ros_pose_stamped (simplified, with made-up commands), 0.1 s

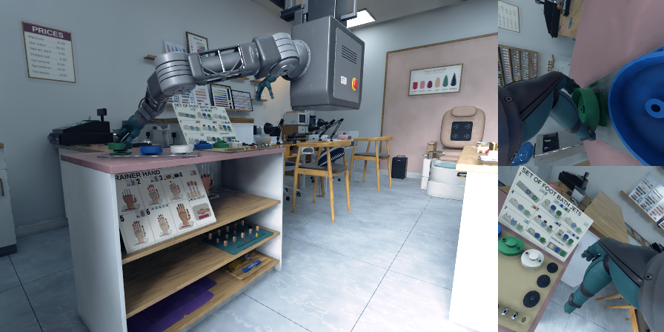R 542 -333 1101, 0 0 -100, 100 0 0, 96, tips 15 -12 123, 21 106 124, 4 106 125, -13 107 122. L 664 493 845, 11 62 -77, -98 18 0, 83, tips 15 3 125, 24 -95 126, 6 -95 126, -11 -43 55. Base. Camera -437 950 916, 65 -75 -15, -76 -65 0
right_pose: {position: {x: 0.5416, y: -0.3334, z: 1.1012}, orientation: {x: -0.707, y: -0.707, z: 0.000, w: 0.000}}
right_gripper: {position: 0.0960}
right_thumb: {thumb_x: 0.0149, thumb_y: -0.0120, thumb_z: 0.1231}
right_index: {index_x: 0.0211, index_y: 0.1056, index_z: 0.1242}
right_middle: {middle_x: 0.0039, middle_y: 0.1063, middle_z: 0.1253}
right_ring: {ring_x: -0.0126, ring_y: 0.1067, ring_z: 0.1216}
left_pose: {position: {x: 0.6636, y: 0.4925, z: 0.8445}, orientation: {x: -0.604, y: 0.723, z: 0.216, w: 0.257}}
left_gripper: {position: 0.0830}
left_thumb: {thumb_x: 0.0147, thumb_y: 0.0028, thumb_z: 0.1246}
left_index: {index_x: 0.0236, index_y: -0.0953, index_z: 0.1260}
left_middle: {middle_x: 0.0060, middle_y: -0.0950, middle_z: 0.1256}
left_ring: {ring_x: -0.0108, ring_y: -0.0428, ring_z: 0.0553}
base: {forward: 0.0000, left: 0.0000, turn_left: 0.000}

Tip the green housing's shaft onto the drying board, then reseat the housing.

left_pose: {position: {x: 0.6636, y: 0.4925, z: 0.8396}, orientation: {x: -0.604, y: 0.723, z: 0.216, w: 0.258}}
left_gripper: {position: 0.0679}
left_thumb: {thumb_x: 0.0152, thumb_y: -0.0241, thumb_z: 0.1256}
left_index: {index_x: 0.0220, index_y: -0.0794, index_z: 0.1275}
left_middle: {middle_x: 0.0060, middle_y: -0.0802, middle_z: 0.1242}
left_ring: {ring_x: -0.0108, ring_y: -0.0428, ring_z: 0.0552}
base: {forward: -0.0002, left: 0.0000, turn_left: 0.000}
